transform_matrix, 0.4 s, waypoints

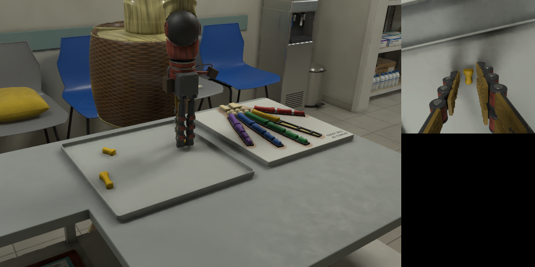R 496 -329 850, 0 0 -100, 89 -45 0, 26. Base. Camera 1137 -1062 1289, -57 72 -40, 78 63 2
matrix: 0.455 0.891 0.003 0.496 0.891 -0.455 -0.002 -0.329 0.000 0.003 -1.000 0.850; gripper: 0.026
base: 0.000 0.000 0.000

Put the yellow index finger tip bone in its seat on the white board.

matrix: 0.455 0.891 0.004 0.496 0.891 -0.455 -0.002 -0.329 0.000 0.005 -1.000 0.850; gripper: 0.000
